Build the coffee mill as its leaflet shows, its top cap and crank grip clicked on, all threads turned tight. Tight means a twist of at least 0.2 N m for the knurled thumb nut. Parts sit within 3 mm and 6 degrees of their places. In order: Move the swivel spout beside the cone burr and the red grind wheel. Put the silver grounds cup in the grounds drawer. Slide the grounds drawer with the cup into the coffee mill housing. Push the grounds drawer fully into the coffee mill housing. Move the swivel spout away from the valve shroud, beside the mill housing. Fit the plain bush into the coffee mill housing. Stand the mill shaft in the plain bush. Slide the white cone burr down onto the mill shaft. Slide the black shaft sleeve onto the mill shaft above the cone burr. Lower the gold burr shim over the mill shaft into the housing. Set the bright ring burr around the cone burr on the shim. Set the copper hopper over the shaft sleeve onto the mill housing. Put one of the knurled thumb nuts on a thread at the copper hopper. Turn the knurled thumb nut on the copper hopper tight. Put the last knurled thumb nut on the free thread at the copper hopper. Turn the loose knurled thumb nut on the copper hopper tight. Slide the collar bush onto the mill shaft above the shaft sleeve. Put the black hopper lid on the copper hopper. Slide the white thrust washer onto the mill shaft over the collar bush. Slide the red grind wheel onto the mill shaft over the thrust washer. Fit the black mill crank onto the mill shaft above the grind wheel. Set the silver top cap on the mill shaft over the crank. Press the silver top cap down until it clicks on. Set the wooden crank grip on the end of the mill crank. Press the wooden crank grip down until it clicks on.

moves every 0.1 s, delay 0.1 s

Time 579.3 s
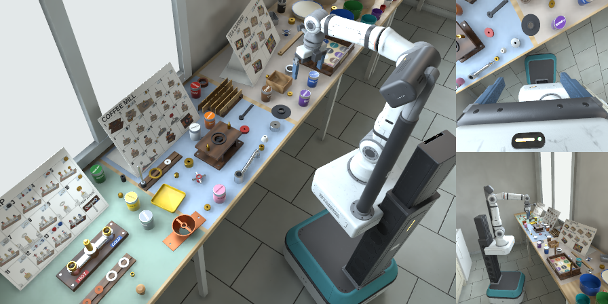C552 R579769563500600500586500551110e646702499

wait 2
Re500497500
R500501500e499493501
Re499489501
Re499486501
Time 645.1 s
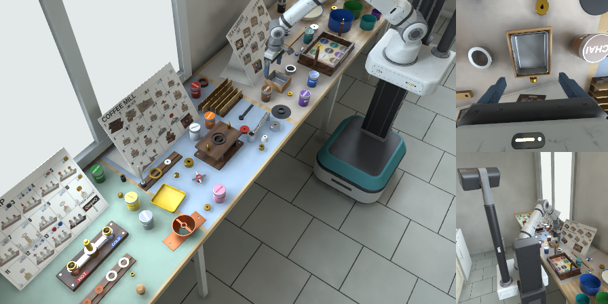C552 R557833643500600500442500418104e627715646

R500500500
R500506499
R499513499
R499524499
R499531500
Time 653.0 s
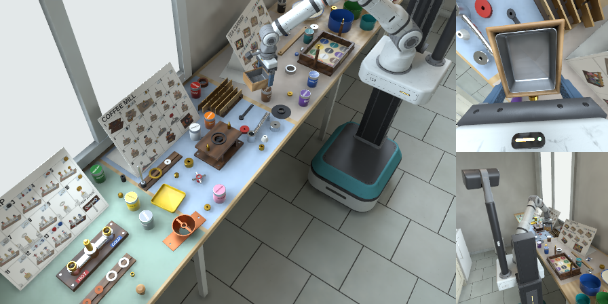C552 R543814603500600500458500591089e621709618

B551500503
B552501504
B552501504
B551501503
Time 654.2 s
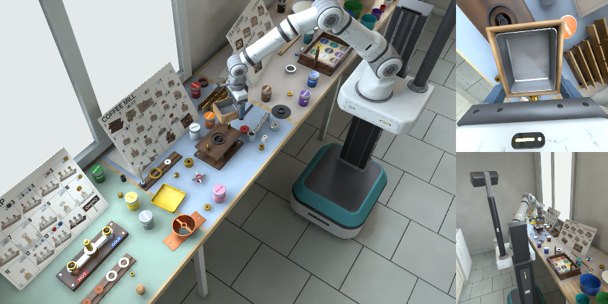C552 R510814554500600500456500590089e587709570

B511502497
hold
hold
hold
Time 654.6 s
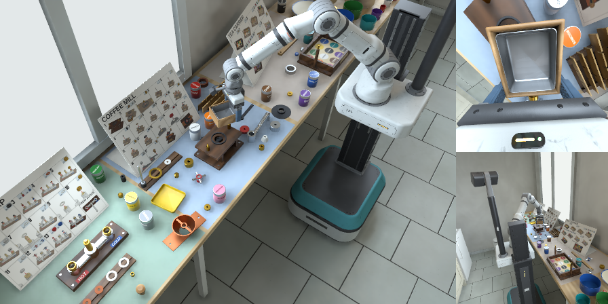C552 R507814551500600500456500590089e585709568

hold
hold
hold
R500497499500503500500 B500500500
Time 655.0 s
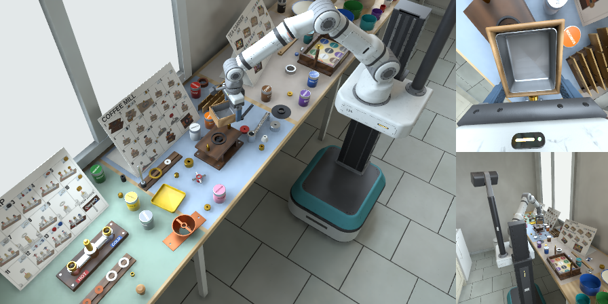C552 R507814551500600500456500590089e585709568

R500495497500506500500
R500492495500512500500
R499490494500516501500
R499488493500519501500
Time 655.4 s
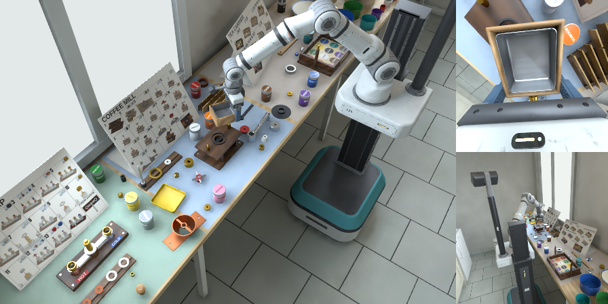C552 R508812550500600500468500595089e586708567

R499488492500519500500
R499488491499519500500
R499488491499519500500
R500487492500520500500
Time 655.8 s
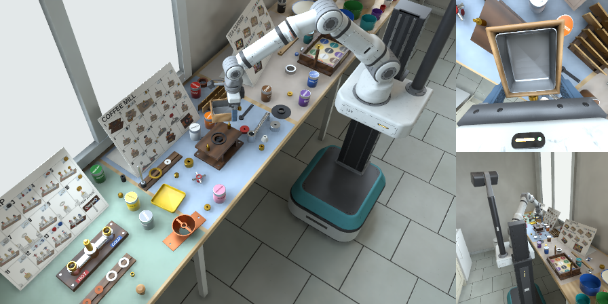C552 R507808547500600500491500600089e587707567

R500487492500520500500
R499488492500519501500
R499488492500519501500
R499488492500519500500
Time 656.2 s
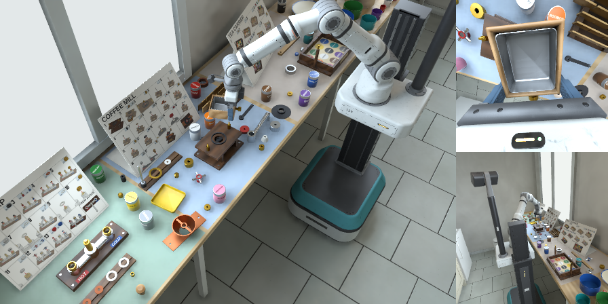C552 R507803544500600500519500598089e588706565

R499489492500519500500
R499493492500519500500
R499496492500518500500
R500502494500514500500
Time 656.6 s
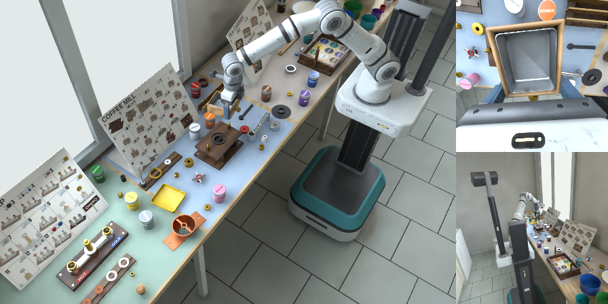C552 R506799540500600500545500589089e589706564

R500507497500508501500
R500506499500504501500
R500502500
hold
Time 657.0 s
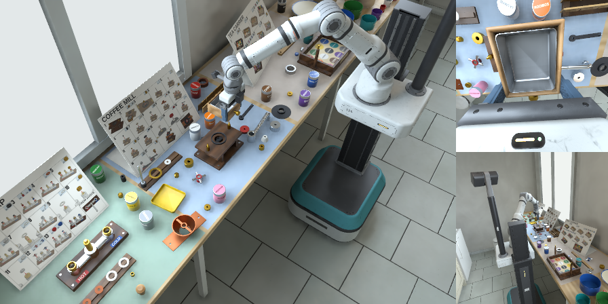C552 R506801538499600500558500582089e588707563

hold
R504504494
R509509487
R515516476500501500500
R519521469
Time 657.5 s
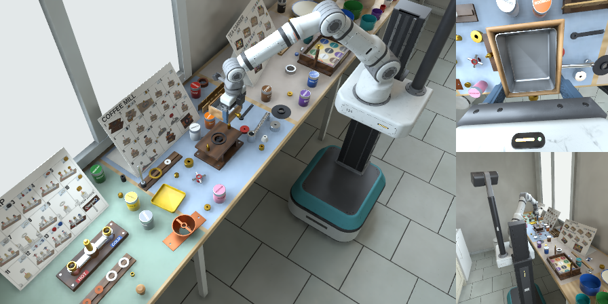C552 R508803536499600500558500581089e589707562

R522525465501502500500
R523525465
R523525465500502500500
R522524466
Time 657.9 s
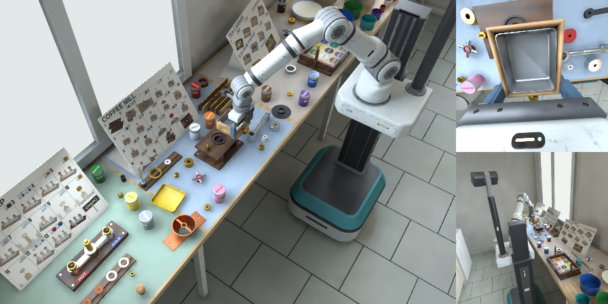C552 R518814521499600501560499580089e590709552

R519525470500501500500
R514525476500501500500
R510525484
R506525490500501500500
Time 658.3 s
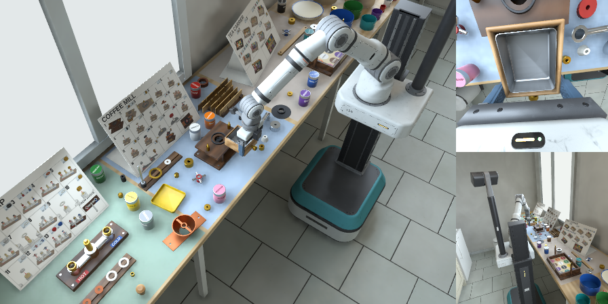C552 R525825509500600501561499579089e590713545

R503525495500501500500
R501525498
R500525500500501500500
R500525501
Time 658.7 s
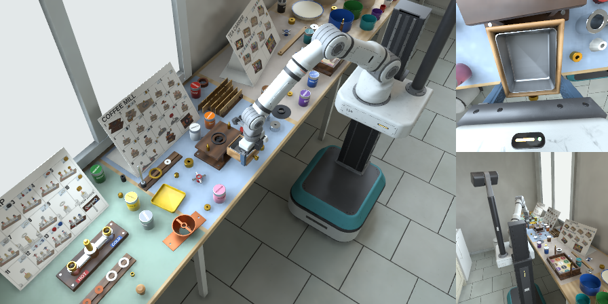C552 R526836507500600501562499578089e587719542

R499524501
R498523501
R495515503
R493507505
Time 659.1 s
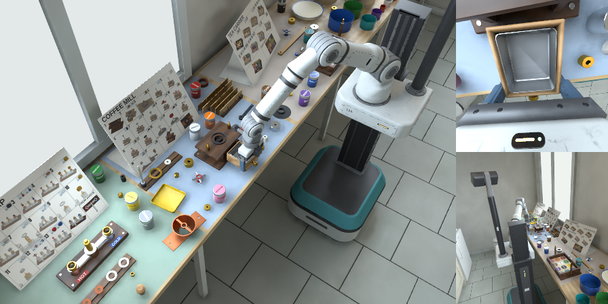C552 R526845508500600501563499578089e584723541

R493501506
R494500505
R495499502500501501500
R496499499
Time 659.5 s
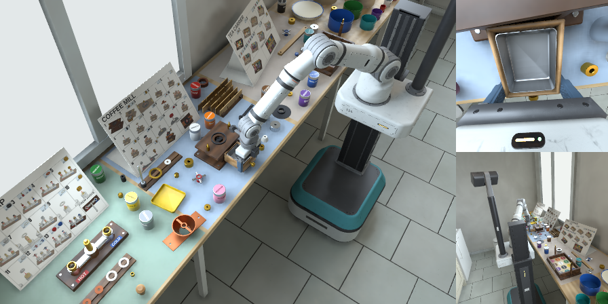C552 R523847509500600501563499578089e582726542

R497499498
R497499500
R497499503500498500500
R497499505500497500500
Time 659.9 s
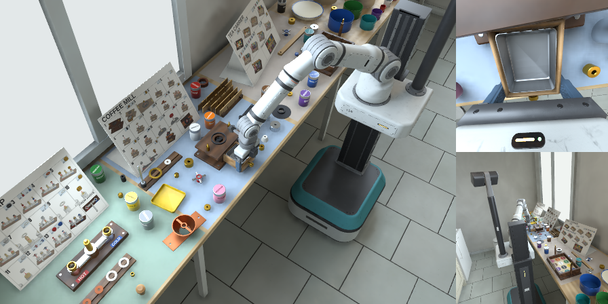C552 R521847509500600501564500577089e582727542

R498499504500497500500
hold
hold
hold
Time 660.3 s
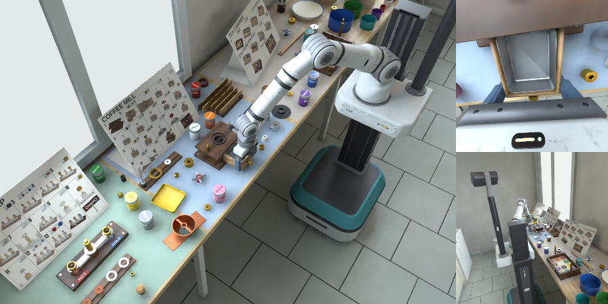C552 R521847511500600501561500579089e581727543

R498499503500498500500
R496499507500497500500
R492499510500497500500
R490500512500497500500
R487500513
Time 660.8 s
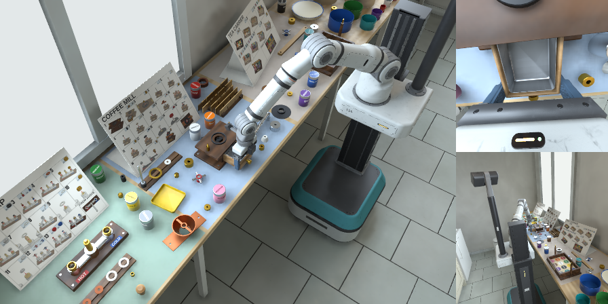C552 R519847513500600500559500581089e580727544

R484499513
R482499513
R483499512
R486499511
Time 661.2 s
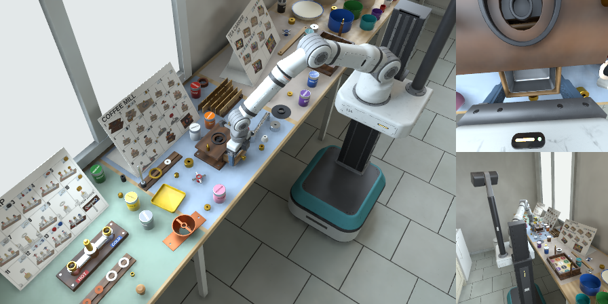C552 R512847519500600500557500582089e577730548

R489499509
R494499505
hold
R500499500
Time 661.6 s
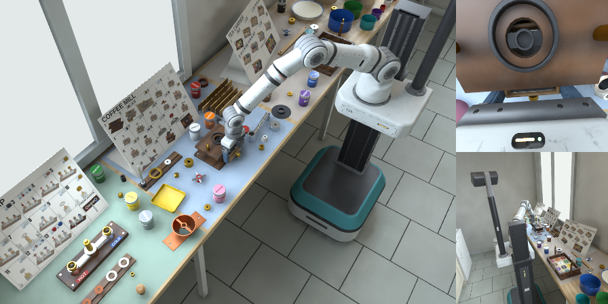C552 R508847521500600500557500582089e575732550

hold
R500500500500500500510
R500500500500500500508
hold
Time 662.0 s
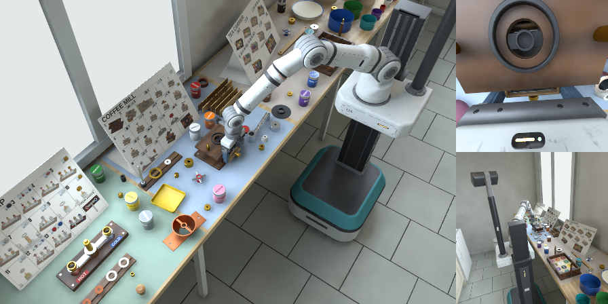C552 R508847521500600500557500582095e575732550

hold
R501500500
R502499499501500502500
R503499498503500503500
